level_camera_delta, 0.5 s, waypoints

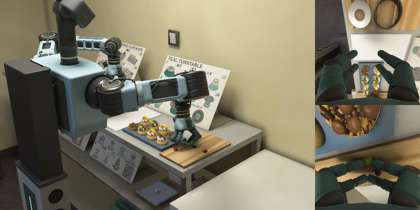R 118 763 1407, 13 96 -26, 90 0 44, 13, tips 19 -15 108, 19 15 108, -19 7 109, -19 -7 109. L -210 608 1715, 0 100 0, 76 0 65, 43, tips 19 30 131, 19 -30 131, -19 -30 131, -19 29 131. Base. Camera 774, -1 37 93, 100 1 0

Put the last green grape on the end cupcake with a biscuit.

R501498499499500500487t500502499i500496499m500497497r500503497 L500500500500500500499t500500500m500500500r500500500 B500500500
